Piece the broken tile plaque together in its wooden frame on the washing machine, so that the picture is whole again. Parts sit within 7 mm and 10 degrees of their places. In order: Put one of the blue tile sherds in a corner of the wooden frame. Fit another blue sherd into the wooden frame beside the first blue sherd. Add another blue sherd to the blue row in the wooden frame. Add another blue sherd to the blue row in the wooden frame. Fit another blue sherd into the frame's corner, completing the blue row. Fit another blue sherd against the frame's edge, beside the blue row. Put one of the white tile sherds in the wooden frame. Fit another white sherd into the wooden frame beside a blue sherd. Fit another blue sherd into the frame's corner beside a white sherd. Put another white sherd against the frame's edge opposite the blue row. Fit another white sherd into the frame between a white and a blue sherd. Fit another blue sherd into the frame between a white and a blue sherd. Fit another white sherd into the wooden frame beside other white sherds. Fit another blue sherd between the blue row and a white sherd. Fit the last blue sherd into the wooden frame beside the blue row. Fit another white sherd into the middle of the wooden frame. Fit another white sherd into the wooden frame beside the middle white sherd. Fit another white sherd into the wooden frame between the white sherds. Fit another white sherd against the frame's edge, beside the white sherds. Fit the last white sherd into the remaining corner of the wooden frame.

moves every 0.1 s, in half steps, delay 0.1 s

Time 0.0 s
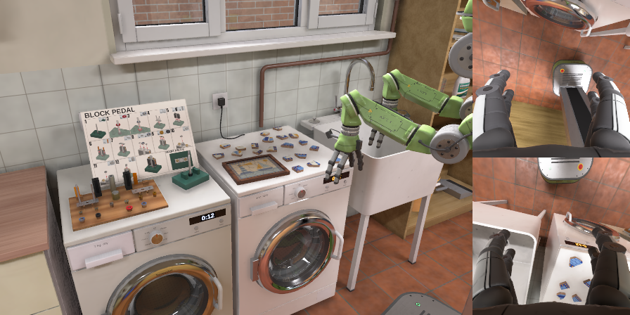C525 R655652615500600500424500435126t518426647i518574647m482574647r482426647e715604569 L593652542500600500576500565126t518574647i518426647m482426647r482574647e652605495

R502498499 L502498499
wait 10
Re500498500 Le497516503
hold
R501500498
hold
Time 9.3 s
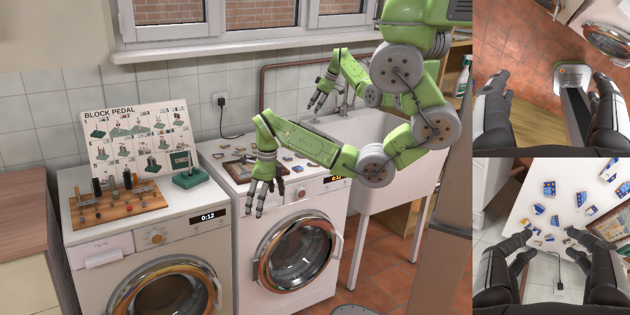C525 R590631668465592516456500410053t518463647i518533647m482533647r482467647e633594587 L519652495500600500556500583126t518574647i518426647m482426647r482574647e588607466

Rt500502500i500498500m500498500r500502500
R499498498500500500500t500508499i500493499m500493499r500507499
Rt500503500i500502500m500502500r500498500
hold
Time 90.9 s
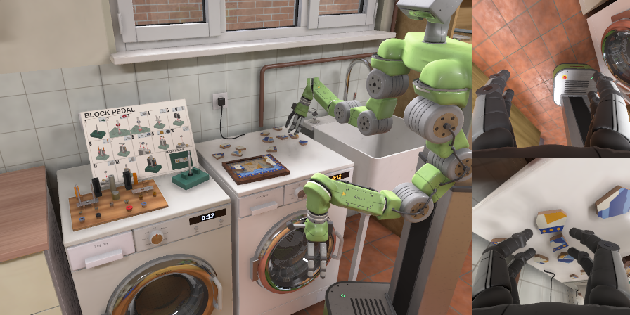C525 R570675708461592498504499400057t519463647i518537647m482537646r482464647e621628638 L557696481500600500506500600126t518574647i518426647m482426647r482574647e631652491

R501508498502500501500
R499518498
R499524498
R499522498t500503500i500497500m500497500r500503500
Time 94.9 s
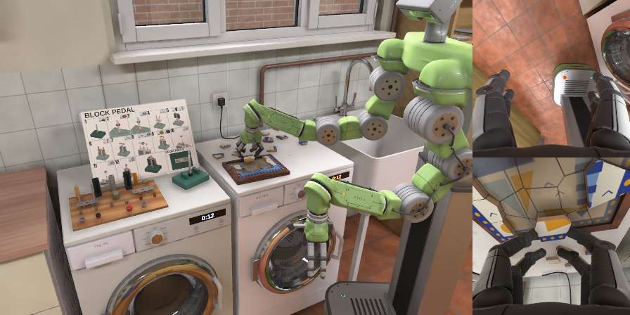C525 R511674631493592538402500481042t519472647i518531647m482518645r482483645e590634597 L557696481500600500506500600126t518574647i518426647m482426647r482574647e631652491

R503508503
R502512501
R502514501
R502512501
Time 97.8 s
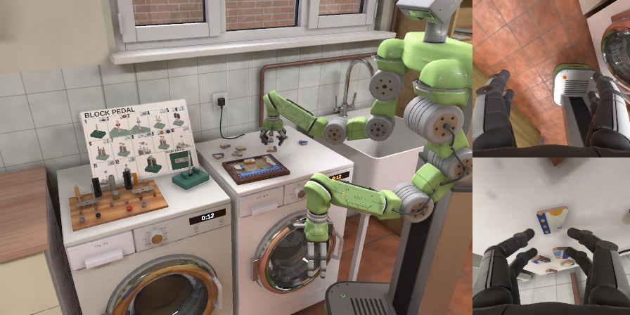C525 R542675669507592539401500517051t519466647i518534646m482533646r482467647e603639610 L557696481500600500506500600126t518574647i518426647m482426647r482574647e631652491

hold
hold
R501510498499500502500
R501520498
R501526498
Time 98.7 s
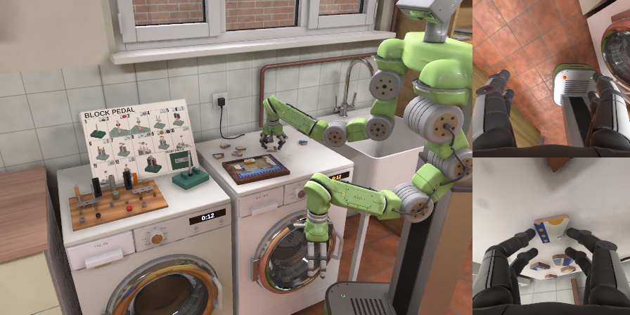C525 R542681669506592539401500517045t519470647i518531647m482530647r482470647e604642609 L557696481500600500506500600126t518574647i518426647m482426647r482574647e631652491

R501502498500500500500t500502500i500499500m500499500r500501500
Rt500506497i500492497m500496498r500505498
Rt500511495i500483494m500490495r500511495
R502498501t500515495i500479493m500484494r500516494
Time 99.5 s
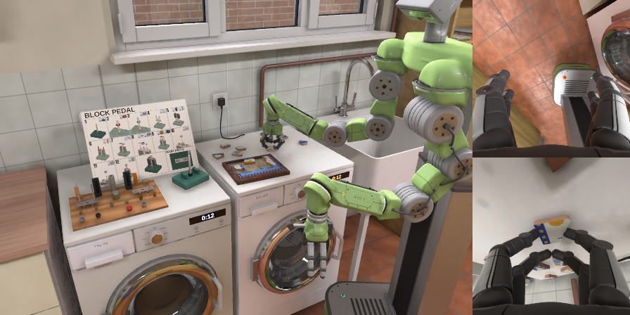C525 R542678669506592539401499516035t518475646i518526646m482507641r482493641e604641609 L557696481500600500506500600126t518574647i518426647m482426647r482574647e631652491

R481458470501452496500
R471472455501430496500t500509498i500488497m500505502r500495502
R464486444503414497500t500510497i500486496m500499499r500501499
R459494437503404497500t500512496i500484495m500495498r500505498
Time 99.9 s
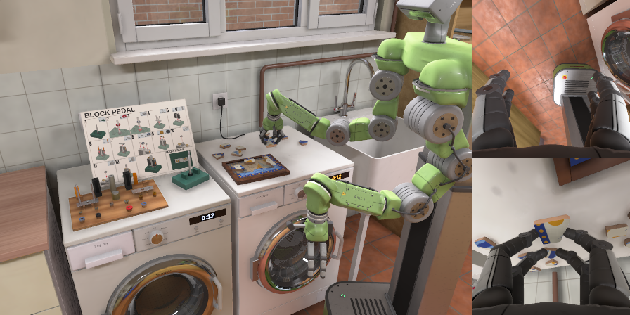C525 R538671663496592539401501486036t518474647i518527647m482515644r482485644e606640606 L557696481500600500506500600126t518574647i518426647m482426647r482574647e631652491

R460498435504402495500t500513496i500482495m500494498r500506498
R462498435505402497500t500514496i500480494m500493498r500507498
R464498434504400499500t500515495i500478493m500494498r500506497e521502485
R465500432504400499500e519498491
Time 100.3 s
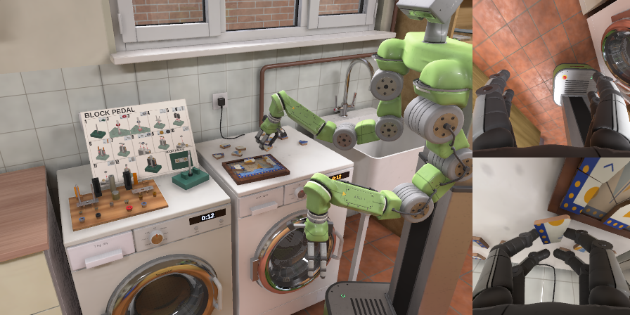C525 R529671650473591531433505426036t518475647i518527646m482510642r482491642e611643602 L557696481500600500506500600126t518574647i518426647m482426647r482574647e631652491

R467500433506402500500r500502499
R472506438506412502500
R477506448504426501500
R486506467502450501500
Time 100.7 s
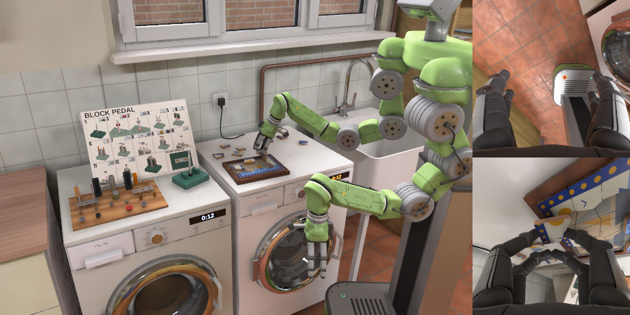C525 R521671636459590511494509401035t518475647i518527646m482507641r482493641e613642601 L557696481500600500506500600126t518574647i518426647m482426647r482574647e631652491

R495504482499472502500
R500502494t500513496i499481494m500501500r500499500
Rt500508498i499487497m500507503r500493503
R502498501500500500500t500507498i499489497m500509503r500491503
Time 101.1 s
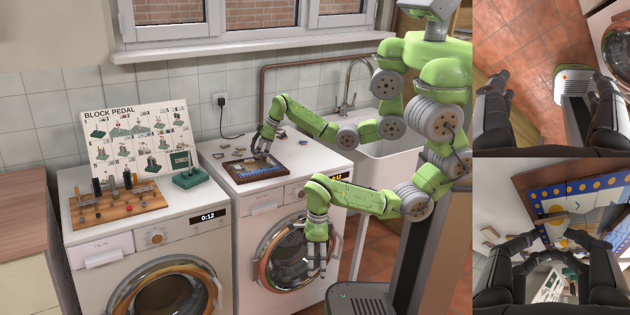C525 R519673630457590501518510402035t518475647i518527646m482508641r482493641e613642601 L557696481500600500506500600126t518574647i518426647m482426647r482574647e631652491

Ri499489497
Ri499489497r500497501
Ri499489497m500501500
hold
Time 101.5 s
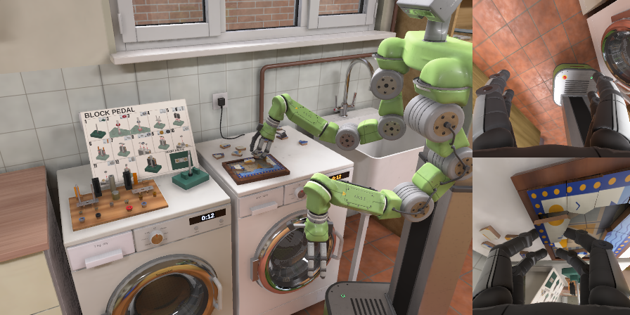C525 R519673631457590501518510402036t518474647i518527647m482516644r482485644e613642601 L557696481500600500506500600126t518574647i518426647m482426647r482574647e631652491

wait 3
R501500498
R501504498501502498500
R501510498
R502514499
R502514499
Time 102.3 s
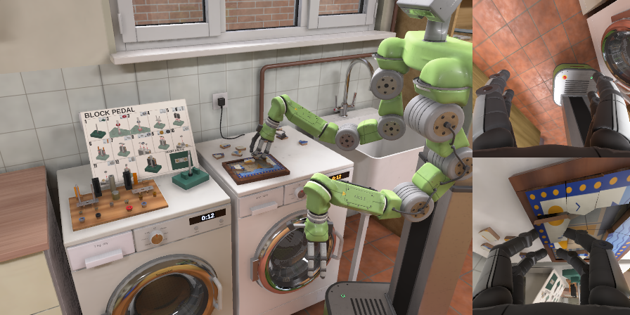C525 R519674630458591502517510402036t518474647i518527647m482516644r482485644e613643601 L557696481500600500506500600126t518574647i518426647m482426647r482574647e631652491

R502512499
R502508501
R502506501t500506499i499492498
Rt500502500i500497500
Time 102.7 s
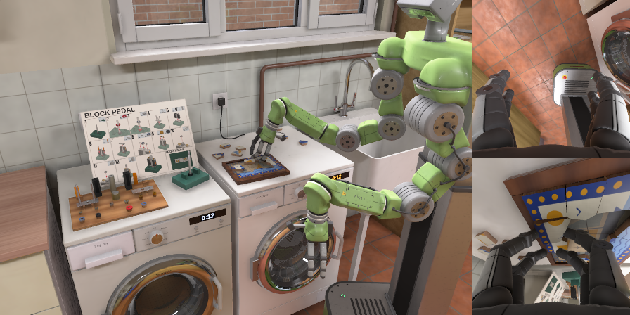C525 R519677630458591502517510402036t518474647i518527647m482516644r482485644e613644601 L557696481500600500506500600126t518574647i518426647m482426647r482574647e631652491

R502498499499500502500t500499500i500501500r500499500
Rt500499500i500501500m500502500r500498500
Rt500498499i500502499m500503500r500497500
R502496501t500498499i500502499m500504500r500497500
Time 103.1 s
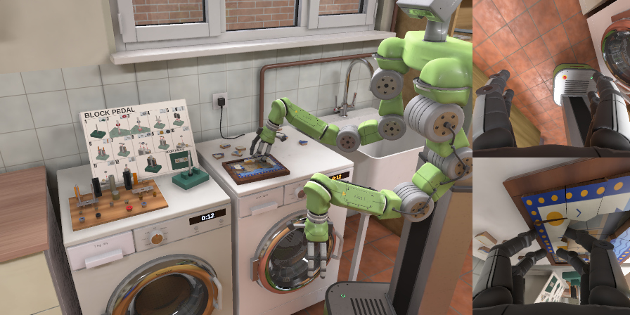C525 R519677630457590501517510402040t518472647i518529647m482516644r482484644e614644601 L557696481500600500506500600126t518574647i518426647m482426647r482574647e631652491

R502490501t500495500i500505500m500508501r500492501
R503480503500502500500t500495500i500506500m500513502r500487502
R507472510500506500500i500503500m500512502r500487502
R519468534500516500500i500501500m500509501r500490501
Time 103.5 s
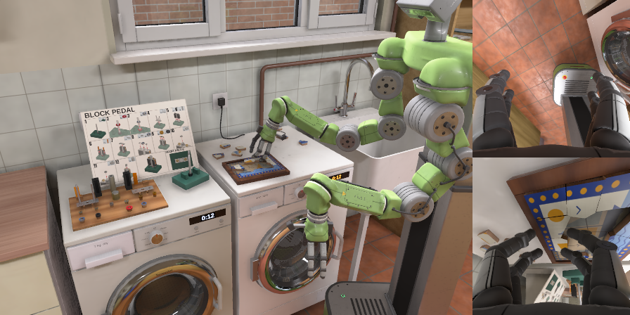C525 R519674631457590502516510402050t518468647i518533646m482526645r482474646e613643601 L557696481500600500506500600126t518574647i518426647m482426647r482574647e631652491

R532470563498528499500m500505501
R548480596496542499500
R560490619494554498500
R567498631494560498500
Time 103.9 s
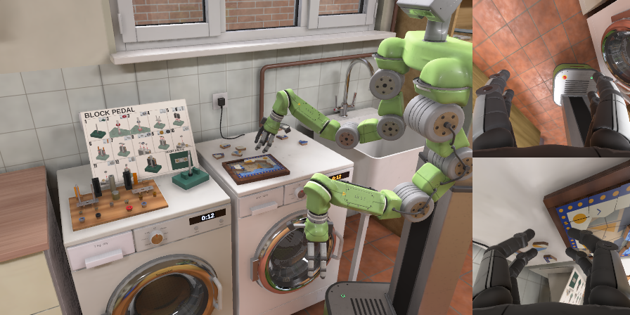C525 R527670646459591510494508400051t518467647i518534646m482533647r482467646e614642604 L557696481500600500506500600126t518574647i518426647m482426647r482574647e631652491

R567500633496560499500
R567504633496560499500
R569506631496562501500
R571512632496562501500
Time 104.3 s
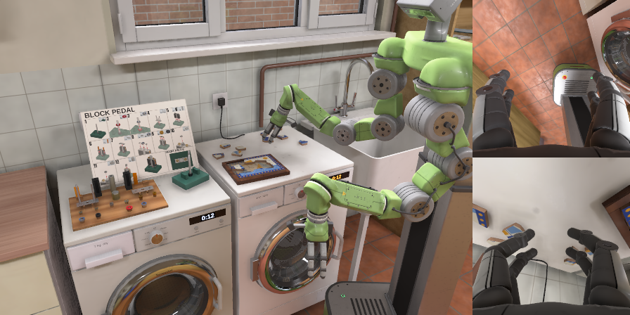C525 R542670677467591523448503414051t518467647i518534646m482533647r482467646e614641613 L557696481500600500506500600126t518574647i518426647m482426647r482574647e631652491

R570516628498560501500
R563518617498554501500
R556516599498546501500
R536510564500530500500
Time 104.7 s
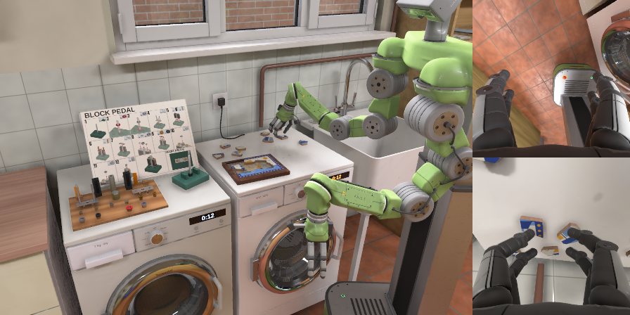C525 R554674702476592531420500440051t518467647i518534646m482533647r482467646e613640624 L557696481500600500506500600126t518574647i518426647m482426647r482574647e631652491

R520504533502516501500
R507500510502506501500
hold
hold
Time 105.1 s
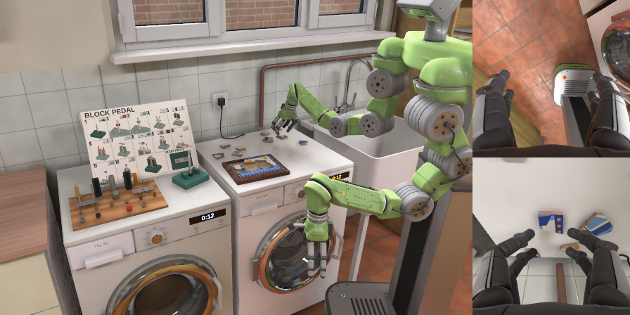C525 R557675707479592533416500446051t518467647i518534646m482533647r482467646e613639626 L557696481500600500506500600126t518574647i518426647m482426647r482574647e631652491

hold
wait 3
R501496496
hold
hold
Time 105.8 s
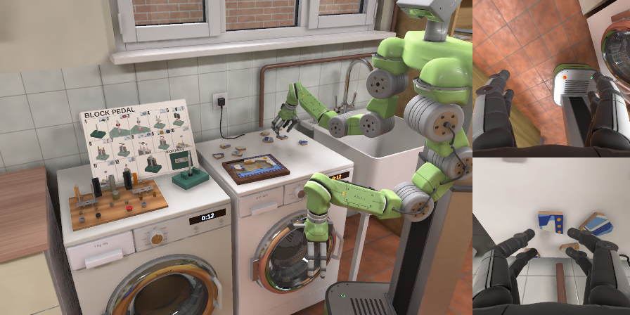C525 R557675707479592533416500446051t518467647i518534646m482533647r482467646e613640626 L557696481500600500506500600126t518574647i518426647m482426647r482574647e631652491

hold
R502508499
R502518501500502500500
R502526499
R502524499t500503500i500498500m500497500r500502500
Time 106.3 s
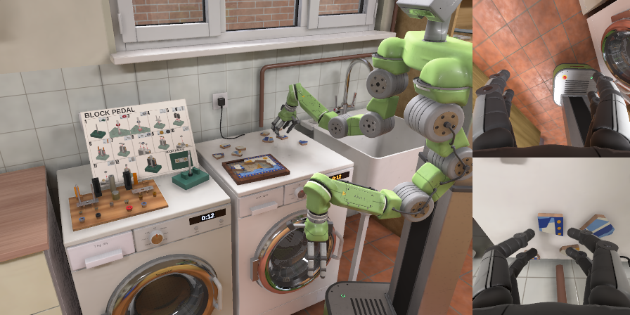C525 R557677707479592533416500446051t518467647i518534646m482533647r482467646e613640626 L557696481500600500506500600126t518574647i518426647m482426647r482574647e631652491

R502518499t500508500i500492500m500491500r500508500
R502508501498500499500t500512500i500488500m500488500r500511500
R501502498500500500500t500512500i500488500m500488500r500511500
Rt500499500i500501500m500494500r500510501
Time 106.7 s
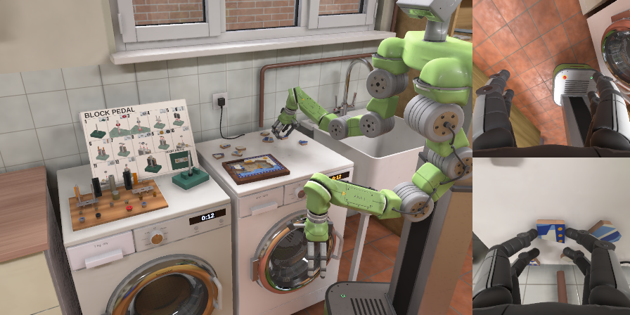C525 R557681707479592532416500446039t518473647i518529647m482526647r482473646e613641626 L557696481500600500506500600126t518574647i518426647m482426647r482574647e631652491

R503502497m500494499r500504500
Ri500501499m500496500r500504500
R502498499t500510498i500490498m500493498r500505498
R501490498t500515496i500482496m500487495r500512495
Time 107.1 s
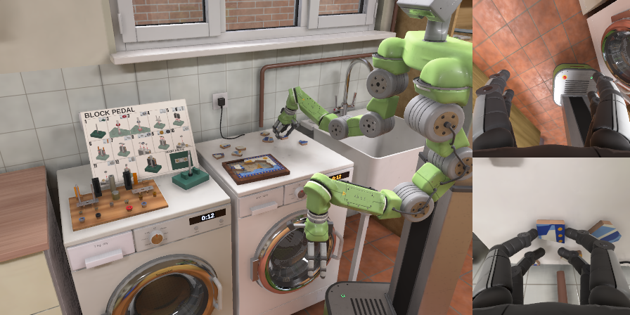C525 R557681707479592533416500446041t518472647i518529646m482518646r482481647e614642625 L557696481500600500506500600126t518574647i518426647m482426647r482574647e631652491

R499474496t500516496i500479495m500486494r500514494
R495460488t500510497i500485496m500496498r500504498
R482454462499502502500t500508498i500488497m500503501r500497501
R465460432499506502500
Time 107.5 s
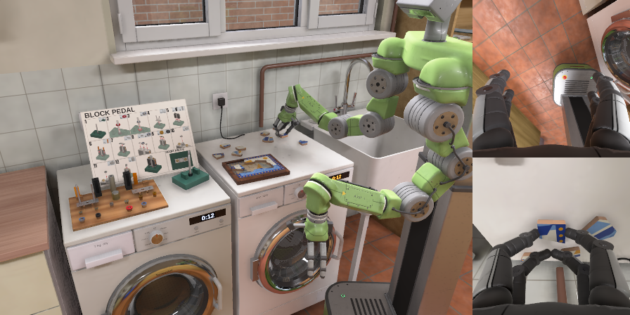C525 R556677706479592533416500447037t518475647i518528647m482506642r482492642e613640625 L557696481500600500506500600126t518574647i518426647m482426647r482574647e631652491

R444472401499508502500i500487497m500502501r500498501
R431486381498510501500t500510497i500484496m500498500r500502500
R424494369497510503500t500512496i500482495m500496498r500504498
R423498366497510503500t500513496i500480495m500494498r500506498
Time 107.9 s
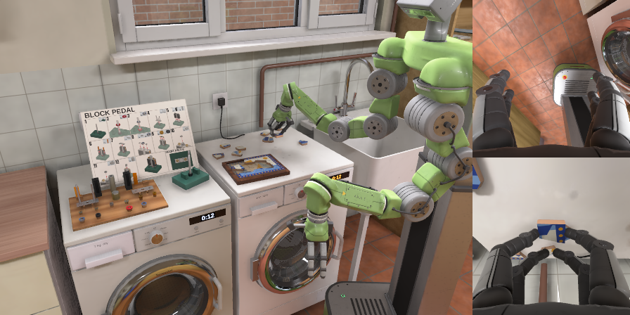C525 R546671688480592533413499451037t518475647i518528647m482510643r482489643e611641617 L557696481500600500506500600126t518574647i518426647m482426647r482574647e631652491

R425498367497510503500t500515495i500478493m500494497r500506497
R425498367497510503500t500516495i500476492m500494497r500506497
R423498366496510505500t500515495i500479493m500496498r500504498
R424498369497510503500t500513496i500481494m500498499r500501499
